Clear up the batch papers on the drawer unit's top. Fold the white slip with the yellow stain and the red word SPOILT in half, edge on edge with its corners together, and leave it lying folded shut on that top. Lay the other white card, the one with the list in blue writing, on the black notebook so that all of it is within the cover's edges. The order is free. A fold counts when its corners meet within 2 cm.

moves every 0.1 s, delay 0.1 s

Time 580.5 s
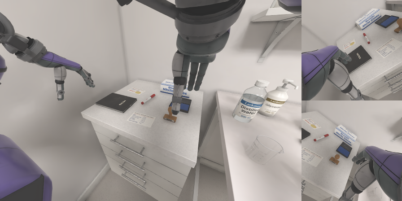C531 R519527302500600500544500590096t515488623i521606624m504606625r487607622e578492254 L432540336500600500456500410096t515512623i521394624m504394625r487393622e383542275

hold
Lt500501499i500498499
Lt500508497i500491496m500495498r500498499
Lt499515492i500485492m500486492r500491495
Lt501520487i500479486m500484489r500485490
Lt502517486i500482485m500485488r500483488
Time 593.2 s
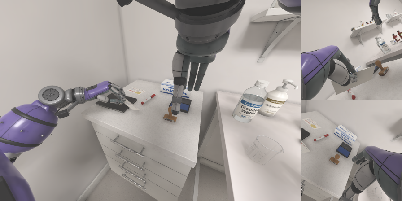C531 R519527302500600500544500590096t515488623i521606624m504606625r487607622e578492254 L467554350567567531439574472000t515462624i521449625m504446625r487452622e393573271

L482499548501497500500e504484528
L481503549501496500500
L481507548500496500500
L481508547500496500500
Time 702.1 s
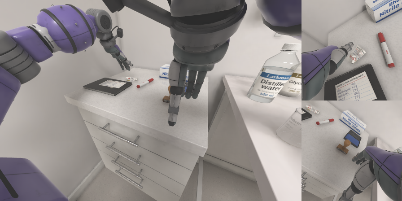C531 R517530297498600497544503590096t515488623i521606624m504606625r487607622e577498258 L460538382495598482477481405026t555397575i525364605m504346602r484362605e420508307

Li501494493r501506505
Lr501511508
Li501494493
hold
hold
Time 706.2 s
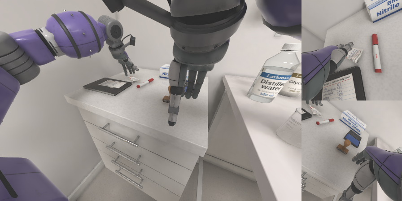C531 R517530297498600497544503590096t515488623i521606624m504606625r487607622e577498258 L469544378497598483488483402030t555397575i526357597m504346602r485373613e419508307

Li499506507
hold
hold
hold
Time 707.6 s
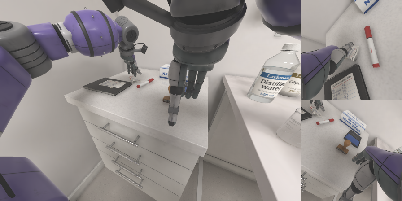C531 R517530297498600497544503590096t515488623i521606624m504606625r487607622e577498258 L470546377462592488484481403026t555397575i525364605m504346602r484362605e429504310

L501509499502501508500
L500509499
L501508500
L500507500500500498500
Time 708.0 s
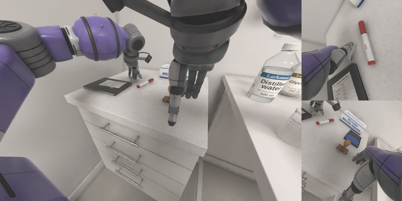C531 R517530297498600497544503590096t515488623i521606624m504606625r487607622e577498258 L470549377455589490485481403026t555397575i525364605m504346602r484362605e430505310

L499507500499500496500
L497505500498500492500
L497504500496500488500
L497503500496500487500
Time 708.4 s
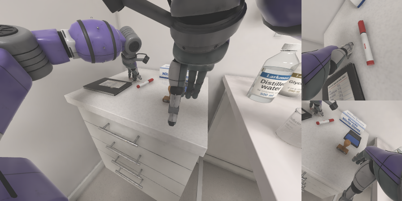C531 R517530297498600497544503590096t515488623i521606624m504606625r487607622e577498258 L470551377466593488483481403027t555397575i524363604m504346601r484362605e426507309

L497502500496500489500
L498502500497500494500
hold
hold
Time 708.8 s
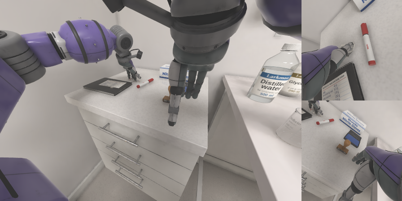C531 R517530297498600497544503590096t515488623i521606624m504606625r487607622e577498258 L470551377476596486481481404027t555397575i524363604m504346601r484362605e422508309

L498503500499500495500
L497503500498500490500
L496503500498500488500
L496504501498500489500
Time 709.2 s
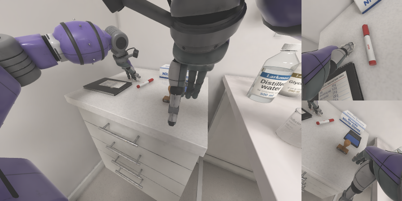C531 R517530297498600497544503590096t515488623i521606624m504606625r487607622e578498258 L469552377487598485478483404027t555397575i525363604m504346601r484362605e418510307

L496504500499500488500
L497504499499500488500
L497505499499500489500
L497505498500500490500
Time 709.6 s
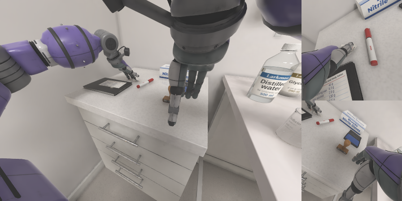C531 R517530297498600497544503590096t515488623i521606624m504606625r487607622e577498258 L469553377504599486475487404027t555397575i525363605m504346601r484360603e411514305

L498505498500499492500
L499505499499499494500
hold
hold
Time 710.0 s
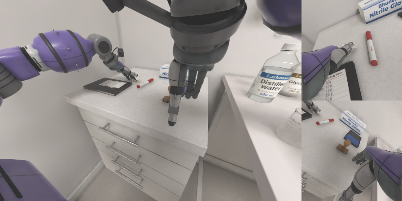C531 R517530297498600497544503590096t515488623i521606624m504606625r487607622e577498258 L469554376513598488475491404027t555397575i525364605m504346601r484359602e408516303

hold
L500501501497500505500e508498505
L501499502497500510500
L505498502497496510500
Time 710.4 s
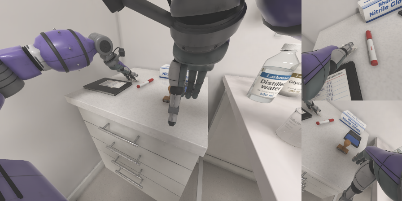C531 R517530297498600497544503590096t515488623i521606624m504606625r487607622e577498258 L469553377506599486475488404027t555397575i525364605m504346601r485360603e410515304

L509498502497490508500
L512499502498487505500
L513501503499485502500
L512501504500484500500
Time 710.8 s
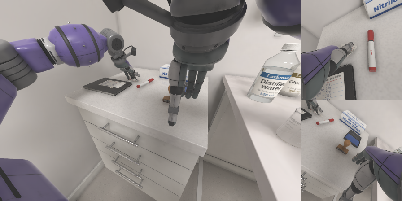C531 R517530297498600497544503590096t515488623i521606624m504606625r487607622e577498258 L473553378501599485495485401027t555397575i525363605m504346601r484362604e418511307

L512501505500484500500
L512501505499484500500e519498508
L512500505499485500500
L510500506499486500500
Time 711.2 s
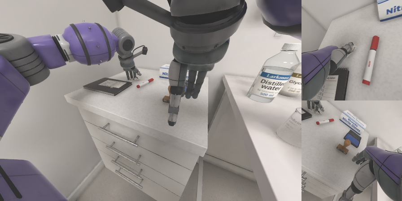C531 R517529297498600497544503590096t515488623i521606624m504606625r487607622e577498258 L478552380505599485518484403027t555397575i525363605m504346601r484362604e426509310

L508500506500489500500
L504497503500494500500
L502494501
L500490500500500501500
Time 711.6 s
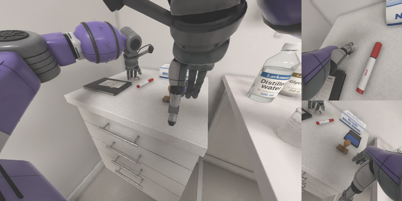C531 R517529297498600497544503590096t515488623i521606624m504606625r487607622e577498258 L481551381507599486529484406026t555397575i525364605m504346602r484362605e431508311

L500487499499500502500
L499484499499502503500
L497482499500504502500
L497488498500504501500
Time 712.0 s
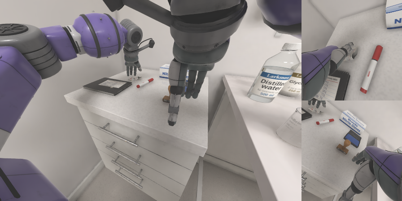C531 R517529297498600497544503590096t515488623i521606624m504606625r487607622e577498258 L480544381503599485527485405026t555397575i525364605m504346602r484362605e432505311

hold
hold
L495499500500504500500
L488497500500509500500
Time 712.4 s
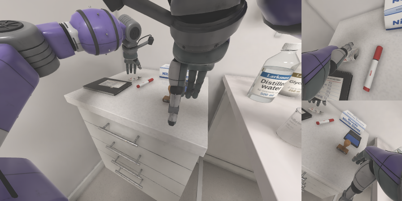C531 R517529297498600497544504590096t515488623i521606624m504606625r487607622e577498258 L479543380502599485523485404026t555397575i525364605m504346602r484362605e431504310

L482496499500513500500
L479496499500515500500
L479495500500516500500
L478495500500516500500
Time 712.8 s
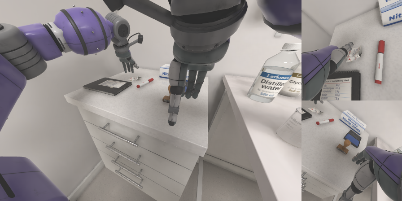C531 R517529297498600497544503590096t515488623i521606624m504606625r487607622e577498258 L470541380499599485501485401026t555397575i525364605m504346602r484362605e422506308

L478495499500516500500
L479496499500516500500
L483497500500513500500
L488498500500509500500
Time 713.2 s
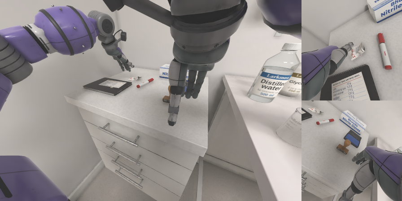C531 R517529297498600497544503590096t515488623i521606624m504606625r487607622e578498258 L461540380495599486479485403026t555397575i525364605m504346602r484362605e416508305

L493498500
L498499500499501500500
hold
L500500500500500500500
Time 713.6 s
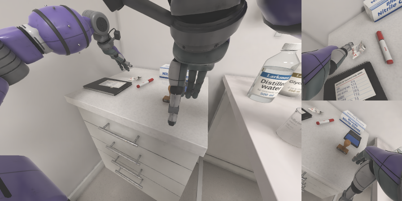C531 R517529297498600497544503590096t515488623i521606624m504606625r487607622e577498258 L459539380495599485475484404026t555397575i525364605m504346602r484362605e415508305

Li499506505r501507505
L500500500
hold
Lr500501501
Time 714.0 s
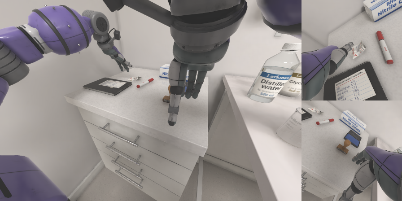C531 R517529297498600497544503590096t515488623i521606624m504606625r487607622e577498258 L459539380495599485475485404023t555397575i524369610m504346602r485369610e415508305

hold
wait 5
L509502500498502492500
L517505500497504484500
L518508498497505483500
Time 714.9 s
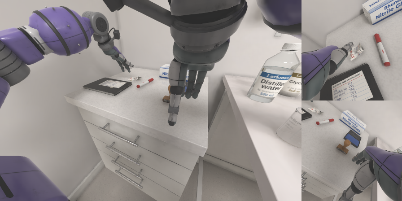C531 R517529297498600497544503590096t515488623i521606624m504606625r487607622e577498258 L464540380505598483470485406023t555397575i524369610m504346602r485368610e414510305

L516510494498504485500
L511511494498503488500
L507511496499502490500
L504511498
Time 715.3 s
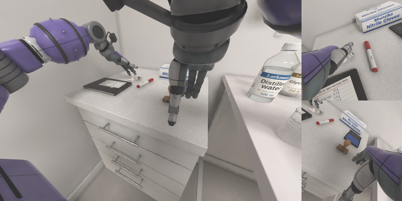C531 R517529297498600497544503590096t515488623i521606624m504606625r487607622e577498258 L470544378523595480463489408023t555397575i524370610m504346602r485368610e411515304

L503510499
L502508499500500501500
L502507499501500503500
L502507499502500506500
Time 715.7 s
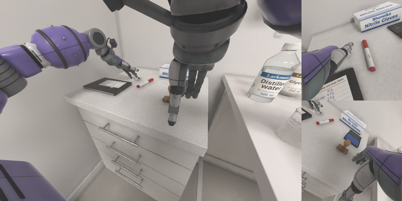C531 R517529297498600497544503590096t515488623i521606624m504606625r487607622e577498258 L471548377522596480463490408023t555397575i524369610m504346602r485368609e410516304

L503506499503500508500
L503506499503500509500
L502505499503500508500e504499503
L501503500501500505500e503501502
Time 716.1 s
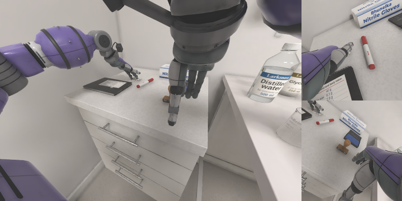C531 R517529297498600497544503590096t515488623i521606624m504606625r487607622e577498258 L471551377510598485464490407024t555397575i524369610m504346602r485368609e411515304

hold
hold
L500500500500500500500
L500501499
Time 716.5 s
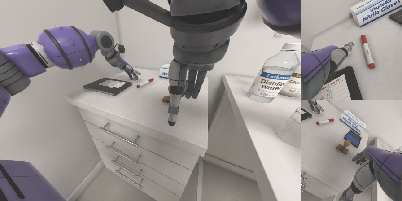C531 R517529297498600497544503590096t515488623i521606624m504606625r487607622e577498258 L471551377509599486465490407024t555397575i525369610m504346602r485368609e411515305

L500503498502500503500
L501505497504500506500
L501507497506500507500
L500509496506500506500
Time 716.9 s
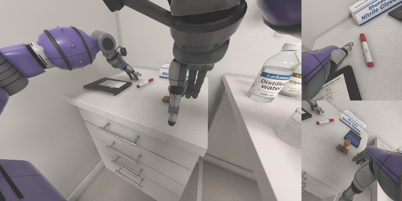C531 R517529297498600497544503590096t515488623i521606624m504606625r487607622e577498258 L471552376502600492465493407024t555397575i525368609m504346602r484368609e410515304

L499511496506499504500
L498512497507500502500
L498513497507500501500
L498513497506500501500
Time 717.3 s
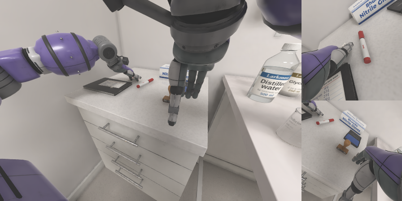C531 R517529297498600497544503590096t515488623i521606624m504606625r487607622e577498258 L471556376499600504466504406025t555397575i525366607m504346602r484367609e406517302

L499512498504500500500
L499511498502500499500
L499509499500500500500
hold
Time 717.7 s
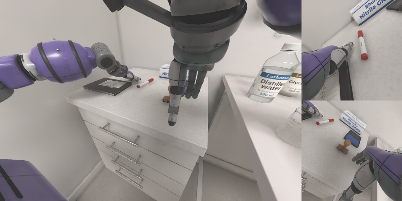C531 R517529297498600497544503590096t515488623i521606624m504606625r487607622e577498258 L471558375500599512466511407026t555397575i525364606m504346602r484366608e403519300

L499506499
hold
L499504500496500501500
L500498502493500500500
L500491503489500500500
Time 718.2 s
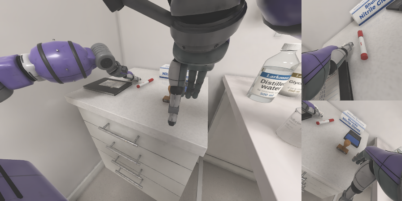C531 R517529297498600497544503590096t515488623i521606624m504606625r487607622e577498258 L471557376500600509465509407026t555396575i525365606m504346602r484366608e404518300

L501485503488500501500
L500479502489499501500
L497474503491500502500
L493473506492500502500
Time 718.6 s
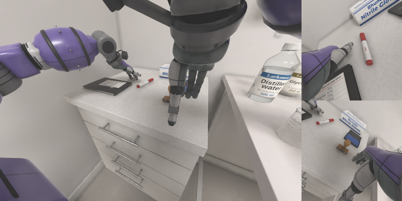C531 R517529297498600497544503590096t515488623i521606624m504606625r487607622e577498258 L470549376499600494466494406023t555396575i524369610m504346602r485368610e411513303

L486475510494500502500
L484481510496500502500e510494504
L491491506e505501503
L497498502e501502501
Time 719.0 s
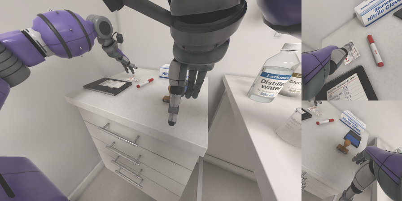C531 R517529297498600497544503590096t515488623i521606624m504606625r487607622e577498258 L465541379497599487466487407023t555397575i524370610m504346602r485368610e415510305

Le500499500
hold
hold
R500500500 L484495507
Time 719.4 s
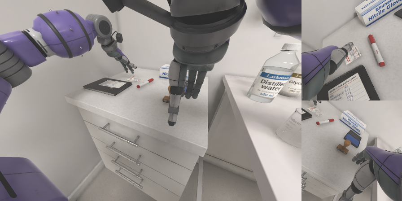C531 R517530297498600497544503590096t515488623i521606624m504606625r487607622e577498258 L465541379497599487466487407023t555397575i524370610m504346602r485368610e415510305

L471490512
L477492509499500500500
hold
hold
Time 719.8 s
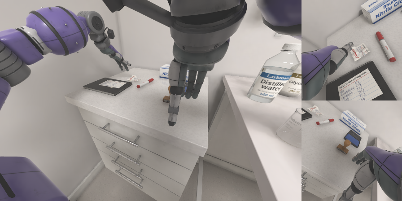C531 R517530297498600497544503590096t515488623i521606624m504606625r487607622e577498258 L457538383497599486466486407023t555397575i524370610m504346602r485368610e415509305

hold
L505504508502500502500
L511508515504500503500
L514513516504500504500
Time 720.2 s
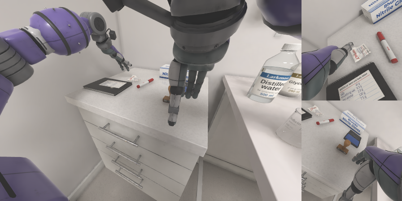C531 R517530297498600497544503590096t515488623i521606624m504606625r487607622e577498258 L459540386494599489466487407023t555397575i524370610m504346602r485368610e418509307

L512515513504500503500
L508516509503500503500
L504516505
L501515503501500501500
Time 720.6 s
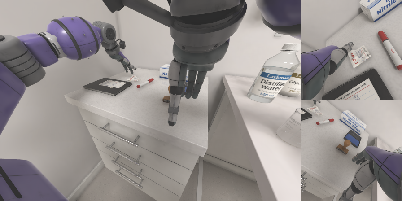C531 R517530297498600497544503590096t515488623i521606624m504606625r487607622e577498258 L463547390490599493467489406023t555397575i524370610m504346602r485368610e421511309

L499513501
L498511501
L499509501
L499509500
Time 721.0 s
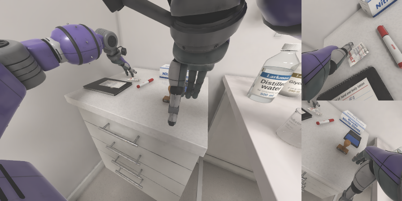C531 R517530297498600497544503590096t515488623i521606624m504606625r487607622e577498258 L462552391490599493467490406023t555397575i524370610m504346602r485368610e420512309

L499508499501500500500
L499506499502500499500
L499506499502500499500
hold
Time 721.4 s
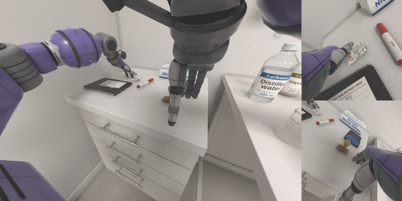C531 R517530297498600497544503590096t515488623i521606624m504606625r487607622e577498258 L462554391491600497466494406024t555397575i524368609m504346602r485368610e417514308

L499503500
hold
hold
L499497501498500500500
L499491501496500500500
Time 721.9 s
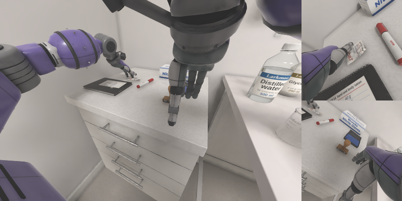C531 R517530297498600497544503590096t515488623i521606624m504606625r487607622e577498258 L462553391491600496466494406024t555397575i524369609m504346602r485368610e417514308

L499483501496500499500
L497478502497500498500
L488479505497501497500
L479483508497502495500
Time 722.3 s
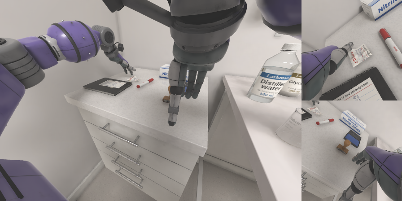C531 R517530297498600497544503590096t515488623i521606624m504606625r487607622e577498258 L459545392494599491465490407023t555397575i524369610m504346602r485368610e421511309

L470491510499503496500
L477497507
hold
hold
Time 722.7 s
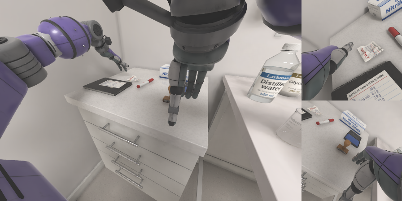C531 R517530297498600497544503590096t515488623i521606624m504606625r487607622e577498258 L451543394498599490462490408023t555397575i524369610m504346602r485368610e421511309

L487500504501501500500
L474501509502503499500
L469501510502503499500
L472501509501503500500
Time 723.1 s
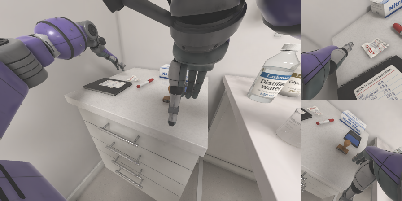C531 R517530297498600497544503590096t515488623i521606624m504606625r487607622e578498258 L442543397498600492459492409023t555397575i524369610m504346602r485368610e422512309

L483501506501502500500
hold
hold
L500500500
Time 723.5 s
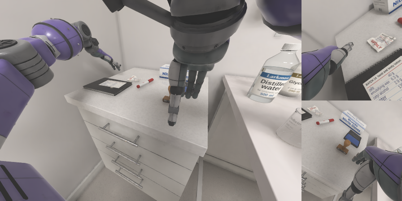C531 R517530297498600497544503590096t515488623i521606624m504606625r487607622e577498258 L438543399498600493458493410023t555397575i524369610m504346602r485368610e424512310

L502500499
L517499496498499501500
L534499493496498502500
L545500490496498502500
L547501487496498502500
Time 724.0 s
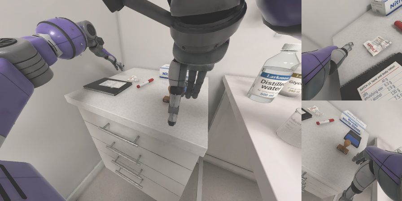C531 R517530297498600497544503590096t515488623i521606624m504606625r487607622e577498258 L448543397497599490460489409023t555397575i524370610m504346602r485368610e425510310

L544504486497498502500
L541507486498499501500
L531509489
L521510492
